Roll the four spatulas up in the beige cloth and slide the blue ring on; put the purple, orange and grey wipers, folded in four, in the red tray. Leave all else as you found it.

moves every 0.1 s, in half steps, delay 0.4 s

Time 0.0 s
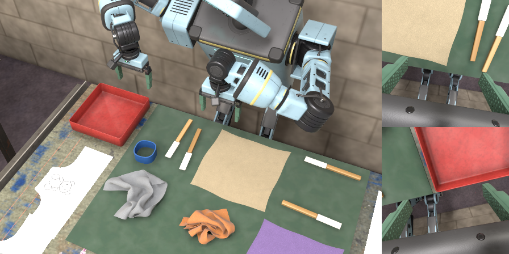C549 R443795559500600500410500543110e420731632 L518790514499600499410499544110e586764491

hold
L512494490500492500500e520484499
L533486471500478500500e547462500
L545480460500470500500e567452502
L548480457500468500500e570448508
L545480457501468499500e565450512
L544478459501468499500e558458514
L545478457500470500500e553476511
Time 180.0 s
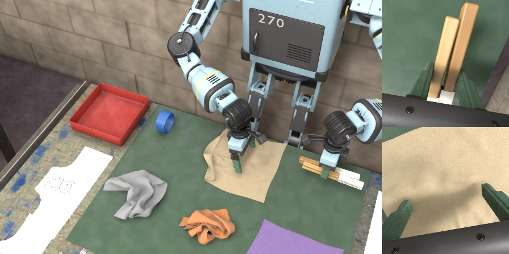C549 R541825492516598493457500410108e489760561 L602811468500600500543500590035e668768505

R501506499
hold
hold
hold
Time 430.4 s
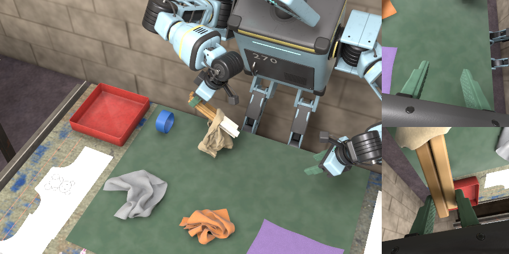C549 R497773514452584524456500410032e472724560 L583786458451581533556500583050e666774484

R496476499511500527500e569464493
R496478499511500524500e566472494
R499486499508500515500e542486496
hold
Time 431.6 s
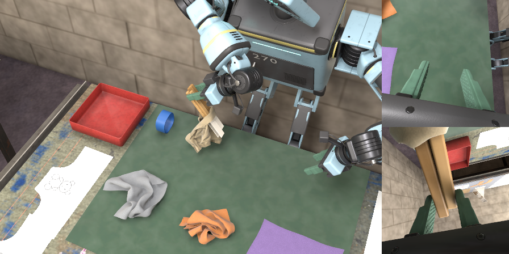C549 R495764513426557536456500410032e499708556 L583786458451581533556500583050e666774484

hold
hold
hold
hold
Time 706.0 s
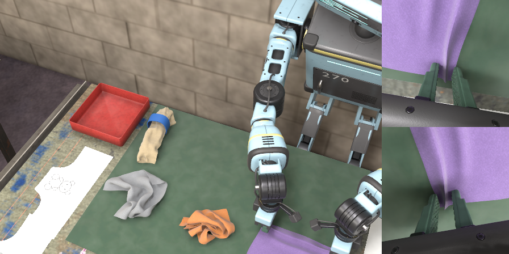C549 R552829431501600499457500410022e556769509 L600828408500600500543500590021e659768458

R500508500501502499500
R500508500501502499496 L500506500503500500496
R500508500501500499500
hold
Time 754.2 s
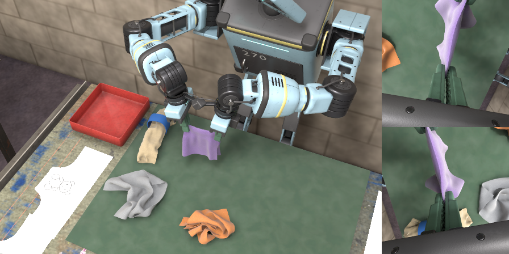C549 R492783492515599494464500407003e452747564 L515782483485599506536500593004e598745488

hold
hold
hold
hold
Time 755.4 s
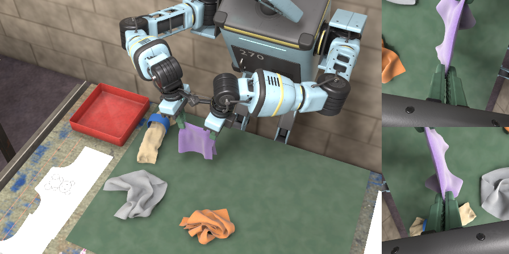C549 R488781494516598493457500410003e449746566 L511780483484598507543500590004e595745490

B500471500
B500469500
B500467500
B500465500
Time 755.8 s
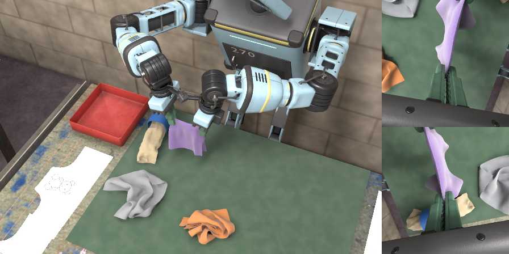C549 R479781498516598493457500410003e441747570 L502780488484598507543500590004e587745494

B500464500
B500463500
B500463500
B500462500
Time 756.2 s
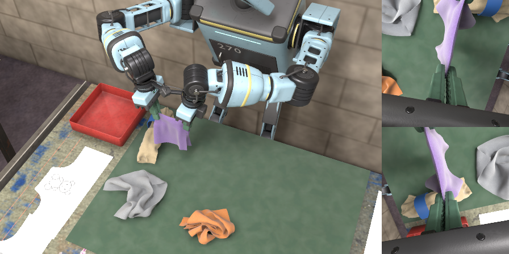C549 R467781505516598492457500410003e428747576 L489780494484598507543500590004e574745500

B500462500
B500463500
B500464500
L501500499 B500465500
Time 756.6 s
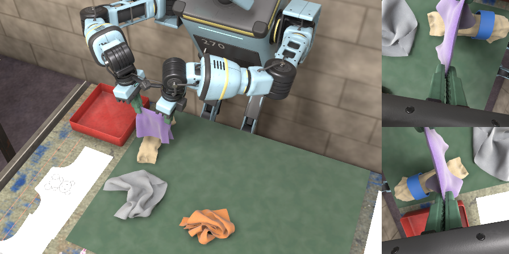C549 R452781512516598492457500410003e414747583 L474780501484598507543500590004e560745507

B500466500
B500467500
B500470500
B500472500
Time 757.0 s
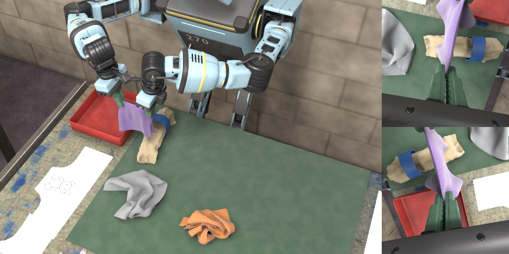C549 R437781519516598492457500410003e398747591 L459780508484598507543500590004e544745514

B500475500
B500478500
B500481500
B500484500
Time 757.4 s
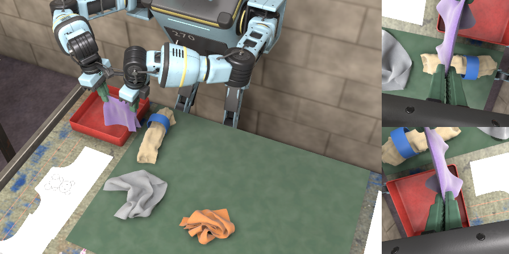C549 R424781525516598492457500410003e385747597 L446780514484598507543500590004e531745520

B500488500
B500491500
B500495500
hold
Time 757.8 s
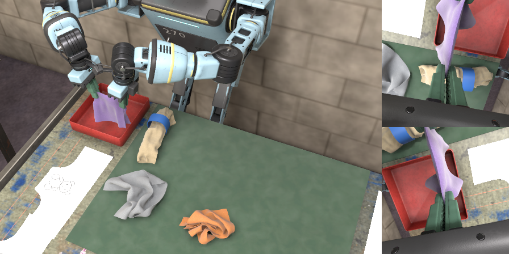C549 R415781529516598492457500410003e376747601 L438780519484598507543500590004e522745525

hold
hold
hold
hold
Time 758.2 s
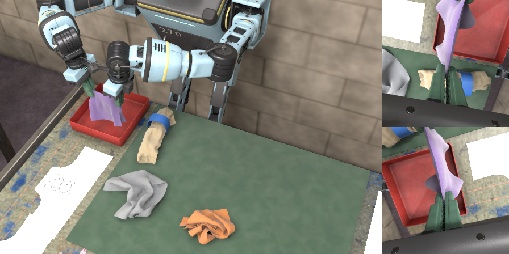C549 R412781531516598492457500410003e372747603 L435780520484598507543500590004e518745527

R490510507493500504500 L490510507492500503500
R482518511486502509500 L482520511485500505500
R476522514483502512500 L479522513482500505500
R475522515483502512500 L478520515480500506500
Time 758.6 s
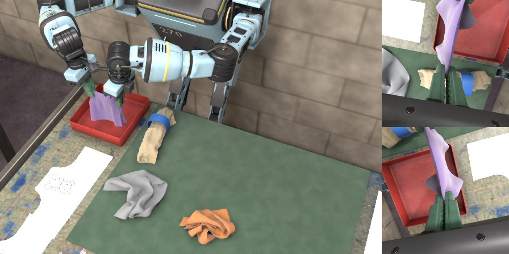C549 R412781531516598492457500410003e373747603 L435780520484598507543500590004e518745527

R478522515485502510500 L479522513480498506500
R479522513485500510500 L478522512480498506500
R478520512483500512500 L478520512482500505500
R476520514483502512500 L479520513482500505500
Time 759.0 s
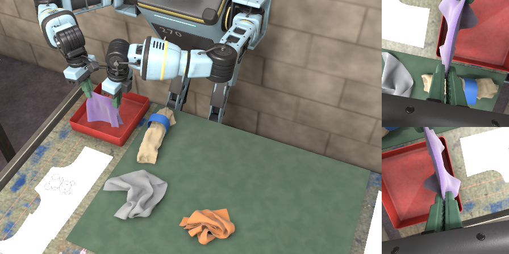C549 R408785533509598482457488411003e368748608 L431784522481598496543512590004e518745527

R478520515483502512500 L478520515480500506500
R478520515483502512500 L479520513480500506500
R478520515483502512500 L479520513482500505500e485496508
R481520512485500510500 L481520512482498505500e483494509
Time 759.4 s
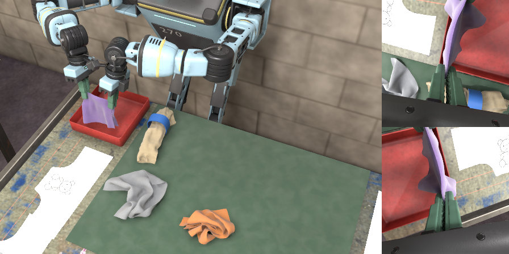C549 R404790536501595470458473413003e363751616 L426789525477595482541527587004e516746527

R488520507490500507500 L488520507487498505500e487500505
R496522504496502504500 L497522503493500502500
R501524501496502504500 L503524500
R500524500494500503500e499504504 L501524501497500500500
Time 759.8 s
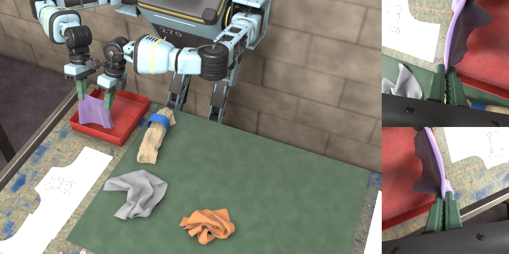C549 R399794539492591458460459418003e358753623 L421794528472591468540541582004e513746529

R499522501496500502500 L501522501496500502500
R500522503497500503500 L503522503496500502500
R500522503496502504500 L501524501494498500500
R500522503 L501522501494498500500
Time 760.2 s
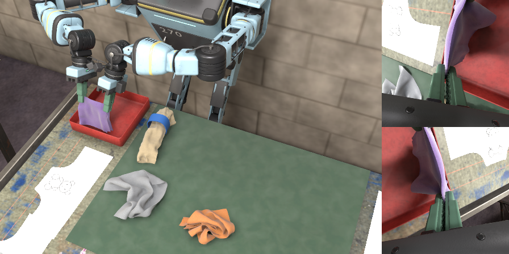C549 R398799540489588454461454420003e357756626 L420799529471588463539546580004e511747529

R505520510499500501500 L505520510
R508516518499500501500 L509516517
R509514520 L512514519
R509514520 L512514519
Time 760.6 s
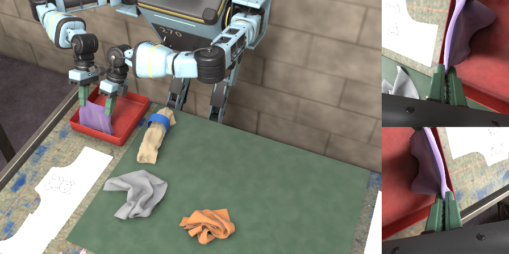C549 R398804540487587452462451422003e356758627 L420804529471587459538549578004e511749529

R509514520501502501500 L511514518499498499500
R508514521 L511514521
R508516521 L511514521500500497500
R509514520500500503500 L509514520
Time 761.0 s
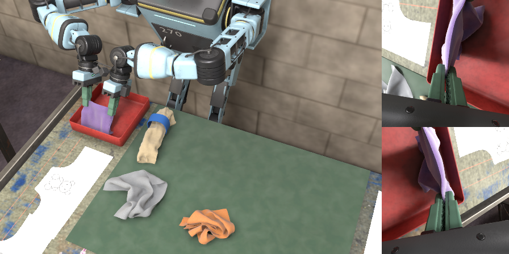C549 R400808544486586451462450422003e356760628 L422807533471586459537550578004e511750529

R505508513 L506510511
hold
hold
hold
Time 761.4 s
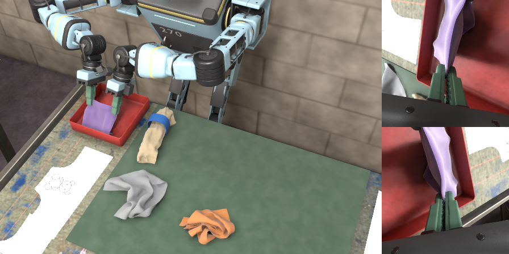C549 R402811548485586452462450422003e355761630 L424810537472586458538550578004e510752529

R503504508 L504502507e499494501
R508508515 L509506517e499494501
R509508520 L511508521
R508508521 L511510521
R508510521 L511510518
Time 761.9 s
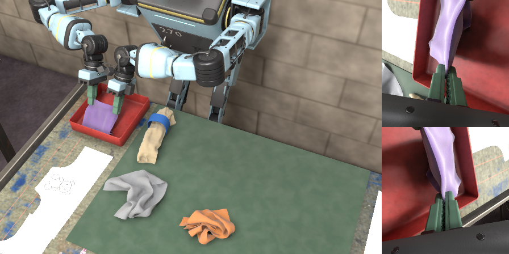C549 R402812549485586452462450422003e355762630 L425811538472586458538550578004e510752529

R509510520 L511510518
R508512518504500498500 L509512517503500497500
R506516517508500497500e500498500 L509514517507500496500
R506516514508500497500e500500500 L508516515508500497500
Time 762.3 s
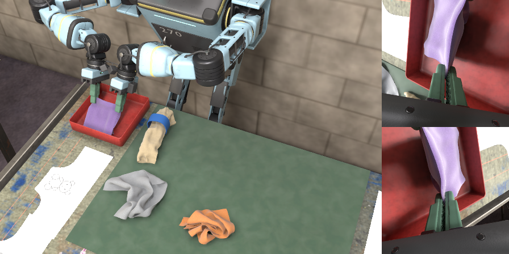C549 R404814553485586452462450422003e355763631 L427813542472586458538550578004e510752529

R506516514508500497500e500502500 L509516514508500497500
R508518515508502497500e499500499 L509518514508500494500
R506518514507502496500e500504500 L508518515508500494500
R505516513508500497500 L506516514508498497500
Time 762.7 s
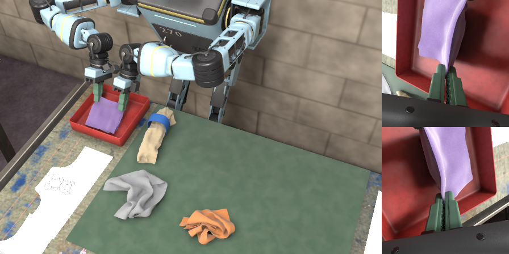C549 R406816557486588454462453421003e354763632 L429816546473588461538547579004e509753529

R503516511508500497500 L506516511508498497500
R505516510508500497500 L506516508507500496500
R505516510508500497500 L506514508507500496500
R505516513510500495500 L506516511510500495500
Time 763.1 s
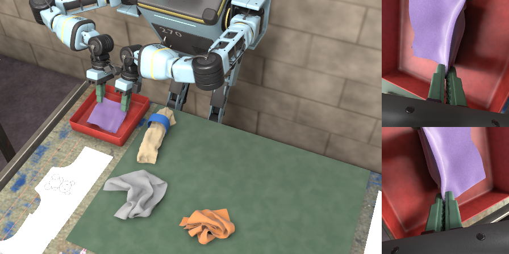C549 R408820560488590459460458418003e355764632 L430819549476591466540542582004e509756529

R503516511507500496500 L505516510508500497500
R503510506504500498500 L503510506
L501502501501500499500
hold
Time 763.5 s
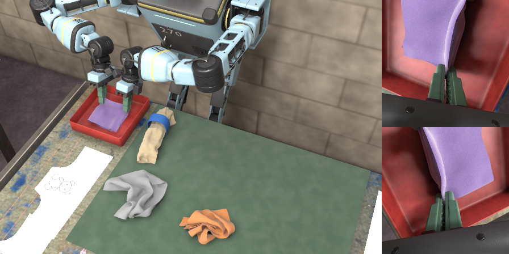C549 R409824563491593466459465416003e355765631 L432823552478593471540535584004e509758529

hold
R499500501501500499514 L500500500500500500507
R499500501501500499515 L500500500501500499513
R500500500 L501500501
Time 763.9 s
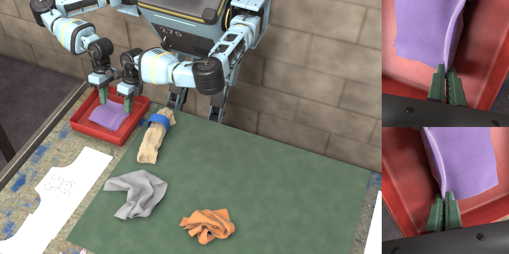C549 R410826564493595469459469414003e355766631 L432825553480595475541531586004e509760529

R501500501501500499506 L500500503501500499506
hold
R501498501503500500500 L501498501503500500500
R502494504504500498500 L503494506504500498500
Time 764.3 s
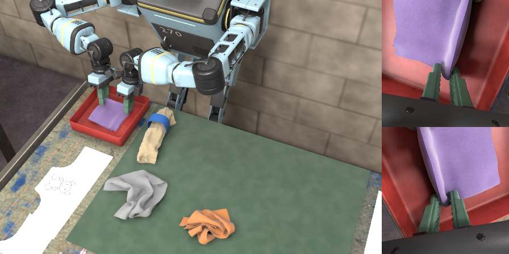C549 R409826564493595470459470414018e355766632 L432825553481595476541530586017e509760529

R504488507507500496500 L504490507508500497500
R503486508510500495500 L503486508510500495500
R504486507510500495500 L503486508510500495500
R506488508510500495500 L503486508510500495500
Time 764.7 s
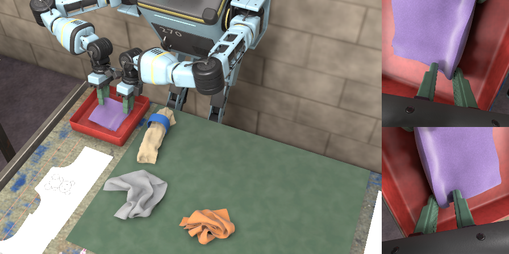C549 R410826565494596471458471414024e355766631 L432825554481595477541529586023e510760529

R506488508510500495500 L504488507508500494500
R504486507 L503486506506500497500
R502484507504500498500 L503484506504500498500
R502484507 L504486507
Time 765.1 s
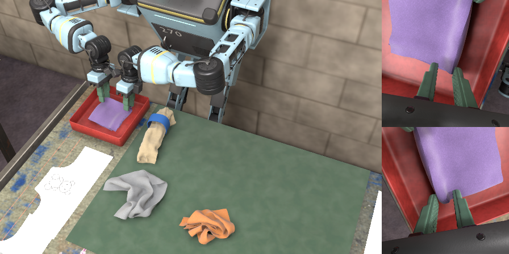C549 R411823566497597477457478412024e355764631 L433822556484597484542522588023e510760528

R503486506504500498500 L503486506501500499500e499484501
R503486506 L502484507504500498500
R503482506501500499500 L503482506
R499470504501500496500 L504470501503500500500
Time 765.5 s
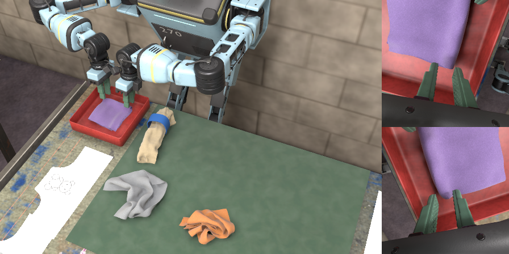C549 R411820568499598482457483411024e355763631 L434819557487598489543516589023e510759528

R494456500503500494500 L504456496504500501500
R492450500503500494500 L504450493506500503500
R493450499500500494500e499476510 L504452493506500503500
R493452499500498494500e499476510 L504450493506502503500
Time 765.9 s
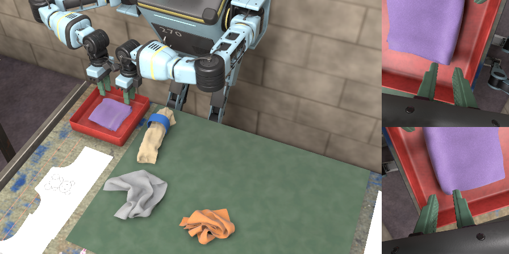C549 R412816569500599484457486411024e355761631 L435816558488599491543514589023e511757528

R491450497501498496500e499480507 L504450493
R491448497501500496500e500480508 L503450491504500501500e513474498
R493454499503500494500e500482508 L501454493506500503500e513476498
R494474500 L501472496
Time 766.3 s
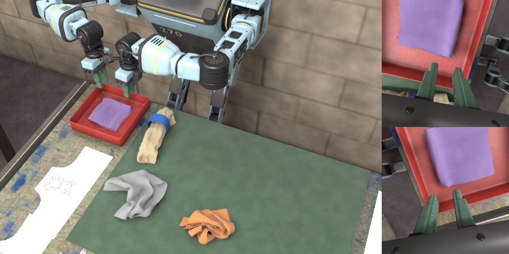C549 R411806570504599485456488411024e354757633 L436805557486599494543511590023e514753527

hold
R500498500
hold
hold
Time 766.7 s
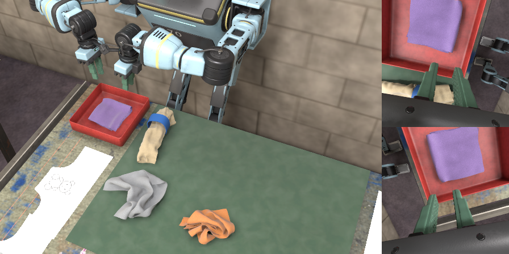C549 R409795569508599486457491410024e354752635 L437794556484599498543509590023e516748527

hold
B500501500
B500505500
B500510500
B500515500
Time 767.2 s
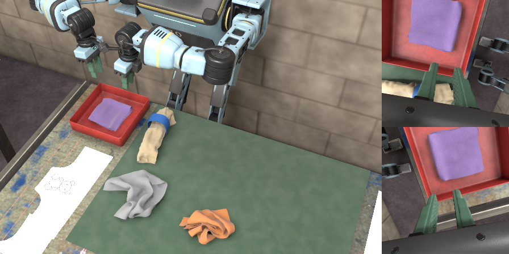C549 R409794569509599487457492410024e354752635 L437793556484599498543508590023e517748527

B500520500
B500524500
R501500499 B500527500
B500530500
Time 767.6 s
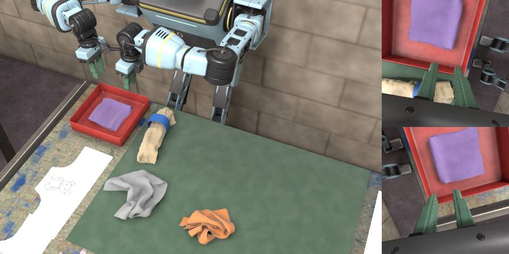C549 R410794569509599487457492410024e356752634 L438793555484599498543508590023e519748526

B500533500
B500535500
B499536500
B499536500
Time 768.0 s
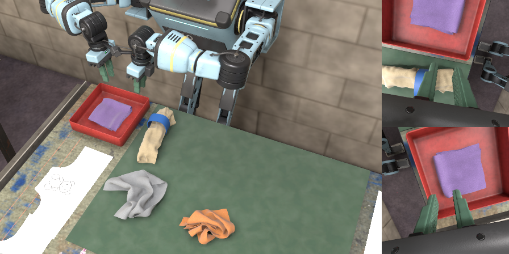C549 R421794563509599487457492410024e365752630 L449793549484599498543508590023e528748521

B500535500
B500534500
B500532500
B500530500
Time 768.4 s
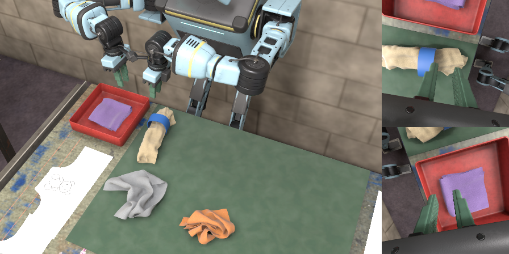C549 R436794557509599487457492410024e379752623 L464793543484599498543508590023e542748515

B500526500
B500522500
B500518500
L499500501 B500514500
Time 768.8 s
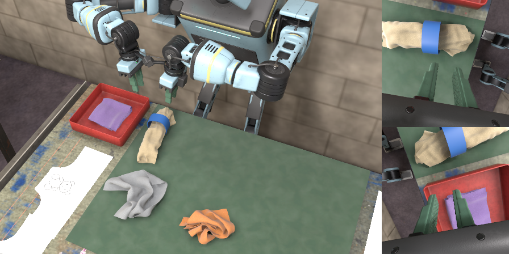C549 R449794550509599487457492410024e393752617 L477793536484599498543508590023e555748508

B500509500
hold
hold
R496500502499500499500
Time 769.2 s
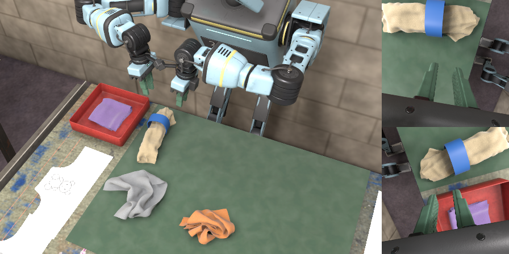C549 R458794546509599487457492410024e402752612 L486793532484599498543508590023e565748504

hold
hold
L513502468501496499503
L523504437503490497505
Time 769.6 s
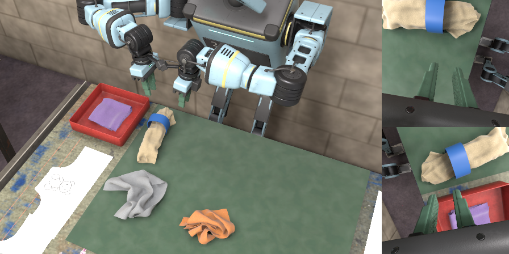C549 R459794545509599487457492410024e404752611 L487793532484599498543508590023e567748503

L527504424503488497500
L526504426503488497500
L526504426503488497500
L526502426501488499504
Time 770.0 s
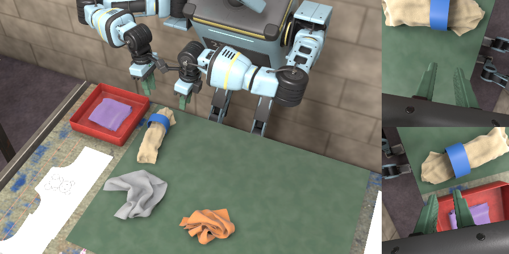C549 R459794546509599486457491410024e404752612 L488793529484599498542508590026e568748502

L526502426501488499500e531498493
L527504427503488497503
L527504427503488497500
L526506428501490496500
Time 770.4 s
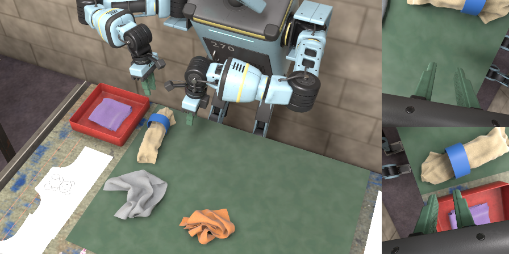C549 R459794545509599486457491410024e404752612 L494794512487599500534505594028e577750499

L524502427500490497500
L526502426501488499504
L526502426501488499500
L524504427501488496500
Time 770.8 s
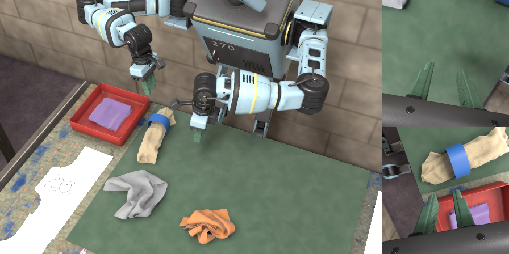C549 R459794545509599486457491410024e404752612 L501795494489599501524502597035e583751498

L525518430500486497500
L523530431500486497500
L525536433500484497500
L525538433499484499500
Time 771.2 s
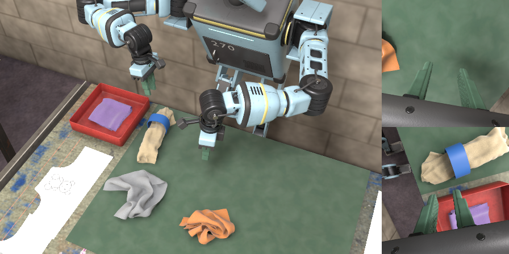C549 R459794545509599486457491410024e404752612 L506795479490600501517501599039e585752497

L522536433499484499500
L523536431499484499500
L522536430499484499500
L521534437498486496500
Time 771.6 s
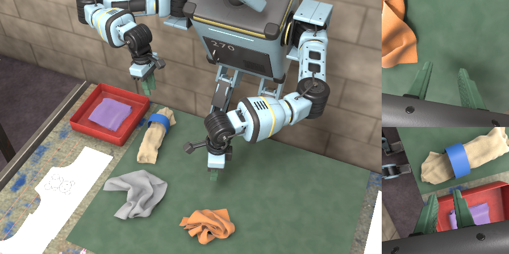C549 R459794545509599486457491410024e404752612 L512802462493600501504499600039e584755497

L513520460
hold
L500498500499498501500
hold
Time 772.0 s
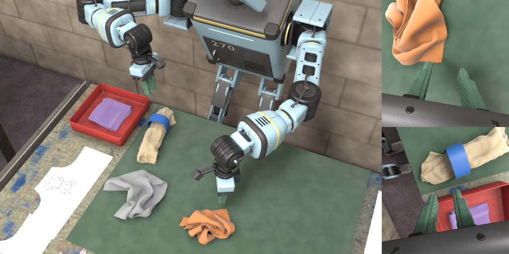C549 R459794545509599486457491410024e404751612 L517810446494600500492499600039e579759498

hold
L499500499
hold
L499510499
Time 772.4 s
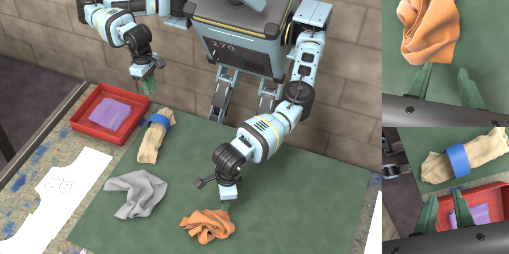C549 R459794545509599486457491410024e404751612 L518812443495600500489500599039e575760499

L500526497500498500500
L500538494500496497500
L500542494500496497500
L497542494499496499500
